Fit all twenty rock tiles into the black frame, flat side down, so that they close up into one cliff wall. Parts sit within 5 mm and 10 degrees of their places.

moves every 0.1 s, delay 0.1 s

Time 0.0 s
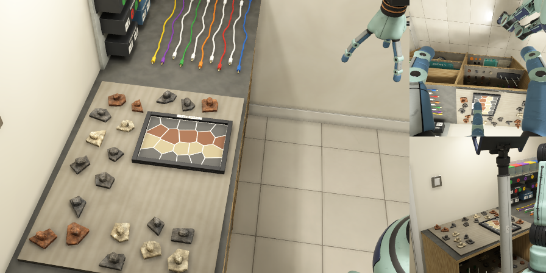C547 R617705513500600501445500416142t500418647i571541647m429541647e626619428

hold
R500496500
R499488501e501489500
R499481501e501478501
R498479502501500501500e502472501
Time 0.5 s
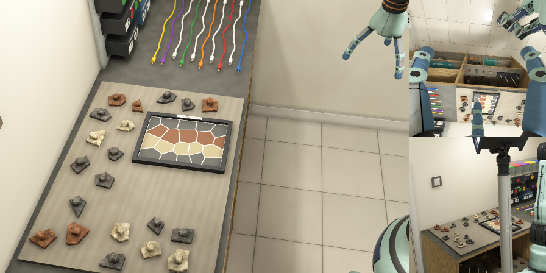C547 R617701512500600501445501416142t500418647i571541647m429541647e626618428

R498486501500500500500e502477502
R501494499e501487502
R503500498499500499500
hold
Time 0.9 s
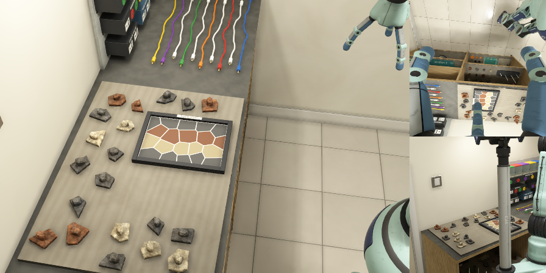C547 R616696513500600501445500416142t500418647i571541647m429541647e627608429

hold
hold
hold
B504498503
